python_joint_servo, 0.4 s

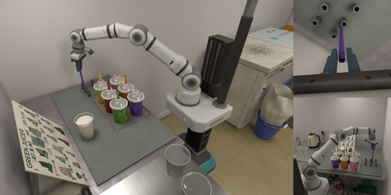R joints 42 48 53 0 70 0, 600 -493 195, 13 -12 -98, 67 74 0, 18. Torso joints 482. Base. Camera 803 656 757, -43 -68 -59, -84 54 1
arm.servo_j([0.740, 0.833, 0.917, 0.004, 1.217, -0.008])
arm.gripper.move(0.018)
torso.move(0.482)
base.move(0.000, 0.000, 0.000)

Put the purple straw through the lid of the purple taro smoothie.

arm.servo_j([0.741, 0.833, 0.920, 0.003, 1.215, -0.009])
arm.gripper.move(0.012)
